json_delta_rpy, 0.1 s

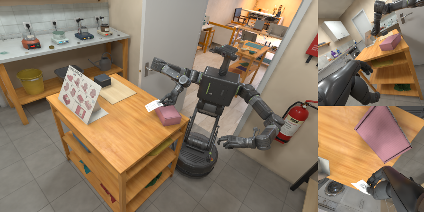R 482 -339 1065, 79 -58 -18, -13 13 -98, 0, tips 15 42 124, 24 53 125, 7 53 125, -10 43 56, -22 41 51. L 560 145 963, -13 -36 -93, -13 93 -34, 59, tips 16 -10 124, 23 -84 125, 6 -84 125, -10 -40 66, -21 -39 60. Base. Camera 1462 -45 1807, -76 -24 -60, -37 92 11

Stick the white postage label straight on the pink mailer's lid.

{"right": {"position": {"x": 0.7, "y": 21.9, "z": -0.2}, "rotation": {"roll": 1.2, "pitch": 1.5, "yaw": 3.0}}}
